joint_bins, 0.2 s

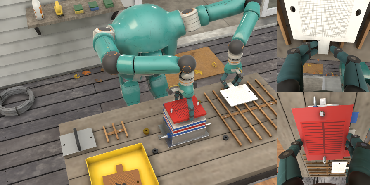R joints 129 38 -79 74 -77 93 65, 557 3 153, 2 1 -100, -100 0 -2, 113, tips 0 -65 147, 12 65 148, -12 65 148. L joints 133 107 -116 134 -89 72 -40, 367 349 23, 0 2 -100, -1 -100 -2, 32, tips 0 25 146, 12 -24 147, -12 -25 146. Torso joints 370. Base. Camera 1437 -438 1146, -71 19 -68, 31 95 -5

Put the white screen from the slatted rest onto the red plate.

123 128 126 131 125 123 130 200 128 121 130 128 135 129 128 134 129 127 127 128 127 128 127 130 45 128 127 128 128 129 128 128 128 128 128 128 128 128
